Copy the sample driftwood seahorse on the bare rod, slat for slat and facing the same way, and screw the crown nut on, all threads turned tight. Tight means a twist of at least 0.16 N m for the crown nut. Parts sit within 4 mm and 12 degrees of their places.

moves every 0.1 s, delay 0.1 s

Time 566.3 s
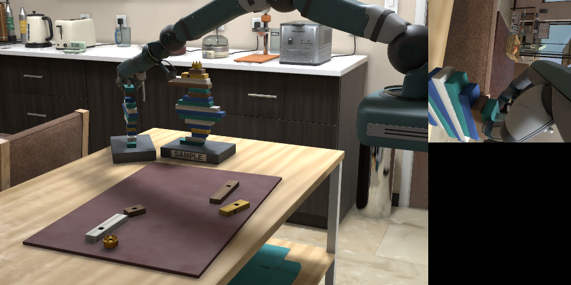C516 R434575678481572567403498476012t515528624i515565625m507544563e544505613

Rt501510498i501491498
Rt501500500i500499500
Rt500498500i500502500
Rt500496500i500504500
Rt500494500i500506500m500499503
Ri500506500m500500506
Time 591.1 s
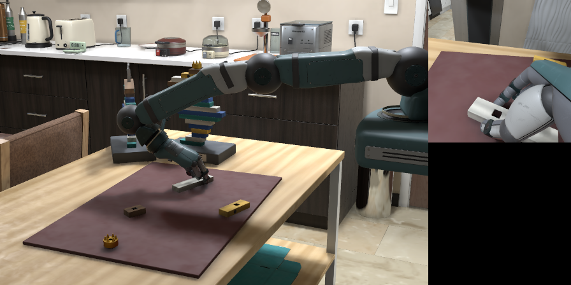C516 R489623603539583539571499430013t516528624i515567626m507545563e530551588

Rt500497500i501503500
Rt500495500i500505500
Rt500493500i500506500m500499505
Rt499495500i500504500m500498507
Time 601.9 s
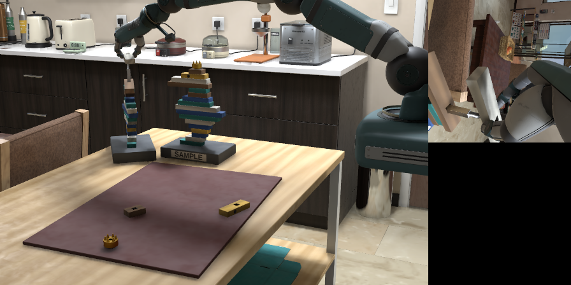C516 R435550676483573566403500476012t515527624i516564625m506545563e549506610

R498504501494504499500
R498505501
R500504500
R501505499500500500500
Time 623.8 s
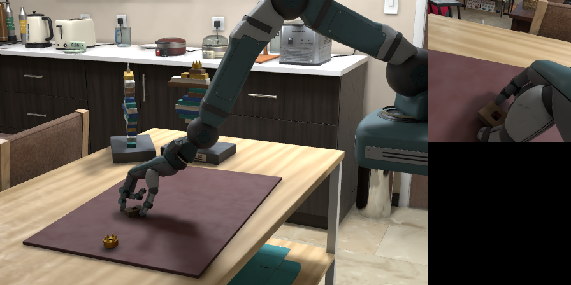C516 R452623553472584453414500552022t515521625i515573626m506543574e540507569

Rt500505500i500495500
Rt500504500i500495500
Rt500502499i500497499
Rt501510498i501490498m500500498
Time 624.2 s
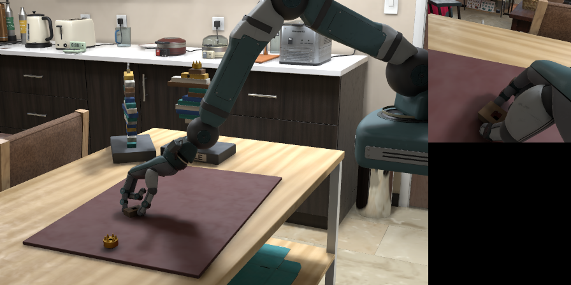C516 R452623553472584453414500552016t515525624i515568625m506543574e540507569

Rt501515496i502485496m500500497
R499500499506494498500t501517496i502483496m500500497
R497499498517483492500t501515496i501485496m500500497
R496498497523476490500t501513497i501487497m500500497
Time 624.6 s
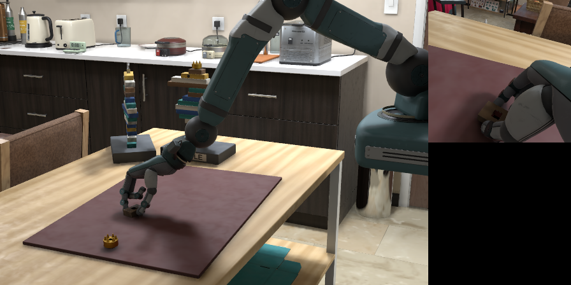C516 R452623553477588458411499546012t516528624i516566625m506543571e540507569

R497498497524473492500t500511497i501490497m500500497
R499499496522473495500t500508498i501492498m500500497
R499500496521473497500t500506499i501494499m500500497
R500500496520473499500t500504499i501496499m500500497
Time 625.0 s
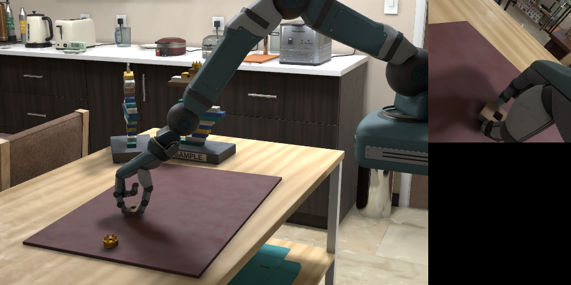C516 R452623552499600490400499502012t515527624i515566625m506544567e541507567

R501500496519473502500t501503499m500501498
R501500496519473504500t500502499i500497499m500501500
R502500497520473506500m500500501
R502501497520472509500t500506499i500495499
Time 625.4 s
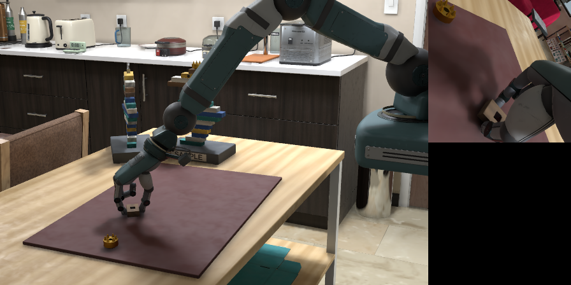C516 R452623552494599515406499466014t515526624i515566625m506544565e541507566

R504501496521472512500t500508499i501493499m501500500
R505502497522473516500t501509498i502492498m500501498
R505504498524473522500i502491498
R505504499520479520500t501507499i501492498m500501498
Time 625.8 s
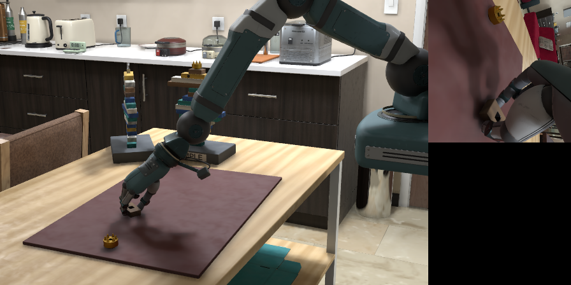C516 R452623552462585537428499430012t515528624i516566625m506545564e542505564

R503502500510490510500t500506499i500493498
hold
Rt500505499i500495499m500500501
Rm500499502
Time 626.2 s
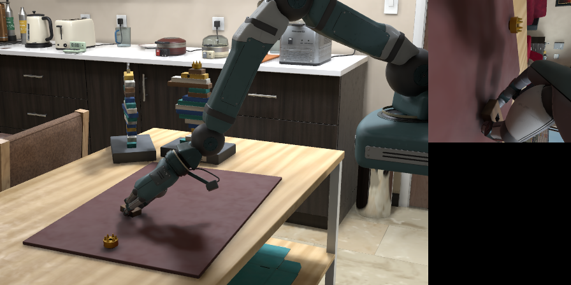C516 R453623552446573542439500421013t515527624i515566625m507545563e541507562

Rt500502500i500498500m500500501
R500500500t501500500i500499500m500500499
Rt500498500i500502500
Rt500497500i500503500
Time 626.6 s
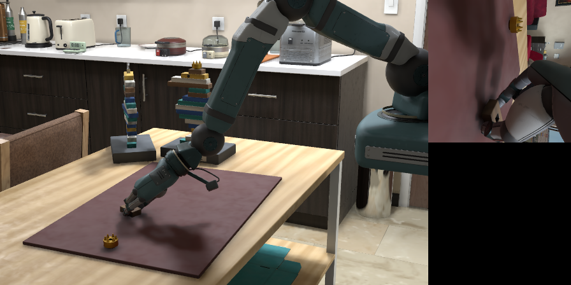C516 R453623552446573542439500421015t515526624i515567625m507545563e541507562

hold
Rt500498500m500500502
Rm500499506
Ri500501500m500498507
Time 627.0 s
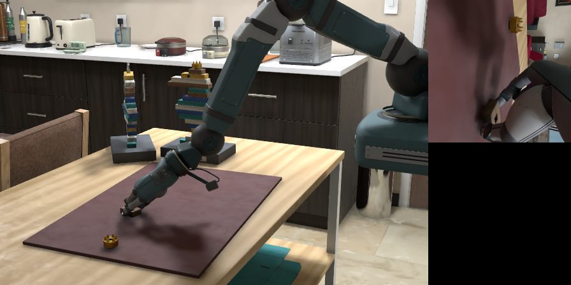C516 R453624552446573542439500421018t515523624i515570625m507544565e541507562

Rm500499507
Rm500500505
Rm500500502
Rm499500502
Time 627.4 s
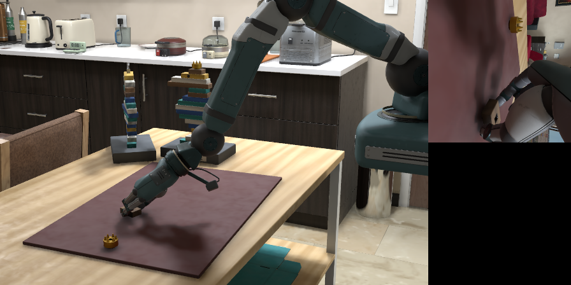C516 R453624552446573542439500421018t515523624i515571625m507543573e541507562

hold
R499500501499501498500t500505500i500494500
R498499501496504496500m500501501
R498499501496504496500i500494500
R499499500498502497500t501500500i500498500
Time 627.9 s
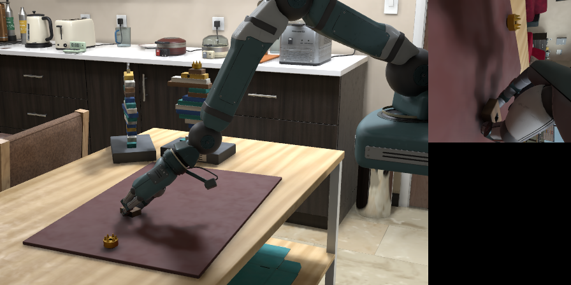C516 R452624552450576541436499423014t515526624i515567626m506543574e541507563

Rt501508498i502491497m500500499
R500500500t502516496i503484495m500500497
R500495503t501521494i503480493
R499484508500501500500m500500497
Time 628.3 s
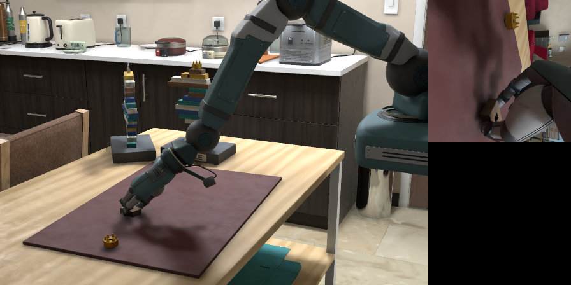C516 R452623552452578541435500424012t515527624i516565625m506544572e541506563

R498474515500503500500t502521493i503480493m500500497
R496468525500505500500m500500497
R495465535500506500500m500500497
R494463542500508500500
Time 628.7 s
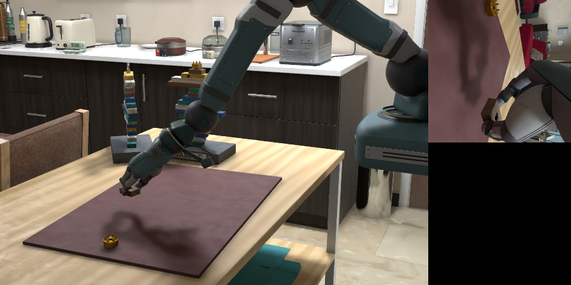C516 R451612560454578543431500427011t515528624i516565625m506544569e545500566

R493462547500508500500m500500497
R493463549500509500500
R493465551500509500500m500500497
R492466552500509500500
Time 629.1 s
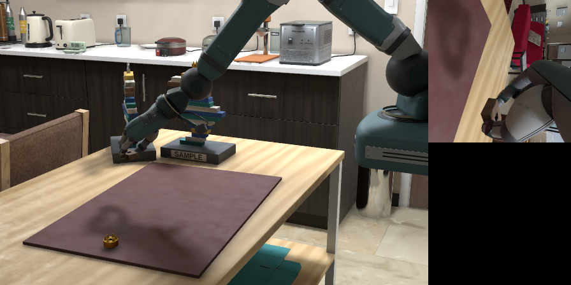C516 R448595580460578548423499436011t515528624i517565625m506544565e552491575

R492466552500508500500
R493467553501508500500t503520494m500501498
R493467553500508500500
R493468554500509500500
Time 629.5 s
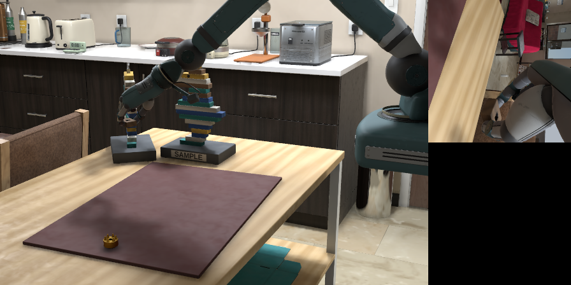C516 R445581602466578553416500446011t515528624i517565625m506544563e556487582

R492469554500508500500
R492470554500508500500
R493471554500508500500
R493472555501508500500
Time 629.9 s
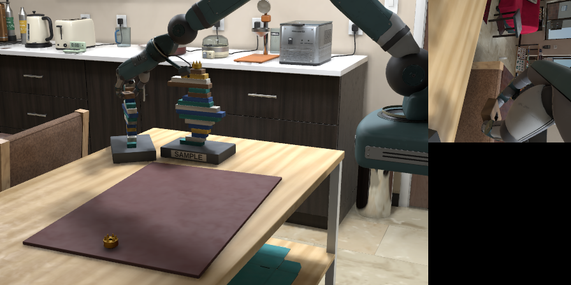C516 R441567625473578557409500458012t515528624i517565625m506545562e558487589

R493473555501508501500
R492473556500508501500
R492474556500507500500
R493476557501507500500
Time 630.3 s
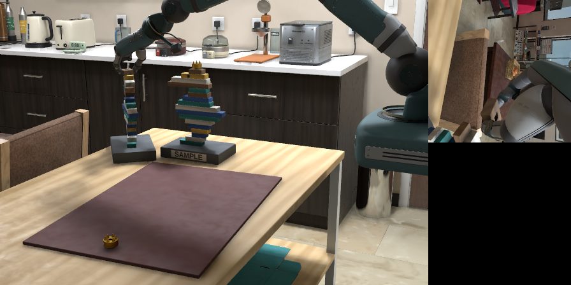C516 R438554652481578560405500470012t515528624i517565625m506545562e554493600

R493481555501507500500
R493486550501506501500
R494494541501505501500
R497503530
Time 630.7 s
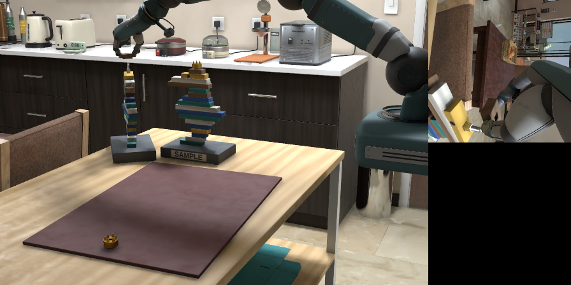C516 R435548673486578561402500478012t515528624i517565625m506545562e548507609

R499507518501502500500
R500504508
Rt504520494
hold
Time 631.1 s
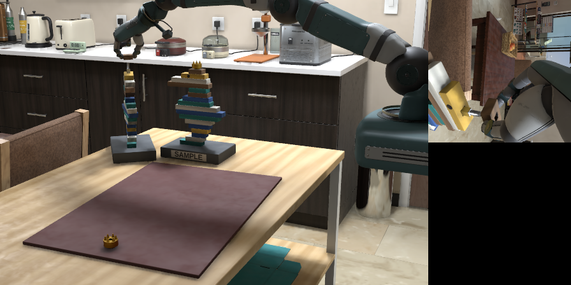C516 R434550678488578562402500480012t515528624i517565625m506545562e546512612

hold
R499502500502500502500
R499505500503500504500
R500509499
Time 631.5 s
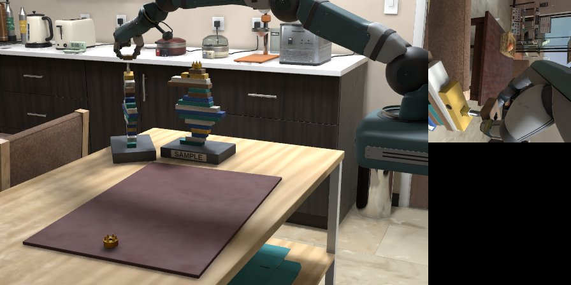C516 R434551678485576563402497480012t517528624i517565625m506545562e548509611

R501512499
R500515500
R500515500
R500514500
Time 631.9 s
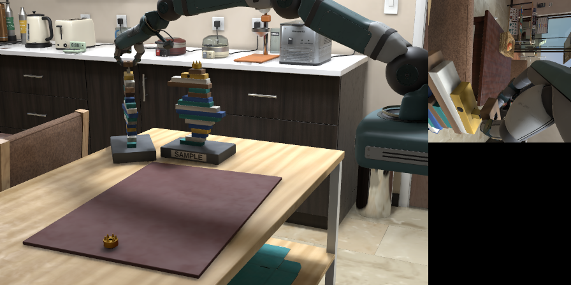C516 R434556678484576564402497480012t517528624i517565625m506545562e548509611

R500512500
R500507500
R500502500500500500500
hold
